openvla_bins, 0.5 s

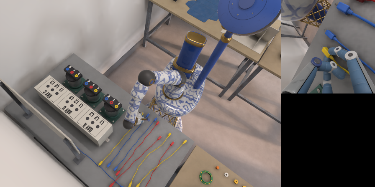R 2 161 1590, 31 -12 94, -48 84 26, 19, tips 0 28 101, 12 2 145, -13 3 145. Base. Camera 1488, 8 -48 -87

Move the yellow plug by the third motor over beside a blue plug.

130 127 132 128 129 128 48 128 128 128 145 132 132 112 133 132 128 128 128
